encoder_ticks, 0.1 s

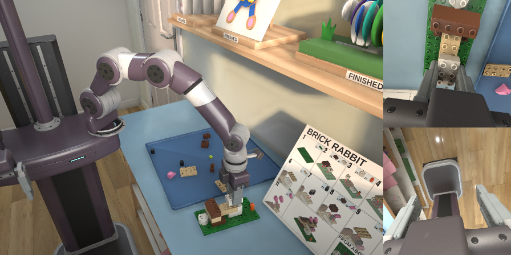R joints -18 4 5 125 0 46 18, 336 -97 260, 0 0 -100, 0 -100 0, 94. L joints 39 38 36 63 0 43 -136, 426 487 77, 1 0 -100, -99 12 -1, 30. Torso joints 676. Base. Camera 974 114 742, -78 34 -52, 43 90 -5
1840,2097,2106,3470,2048,2567,2256,94,2493,2476,2460,2767,2049,2532,497,30,676,0,0,2048

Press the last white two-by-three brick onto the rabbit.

1840,2098,2106,3469,2048,2568,2256,94,2491,2489,2454,2758,2046,2540,501,0,676,0,0,2048
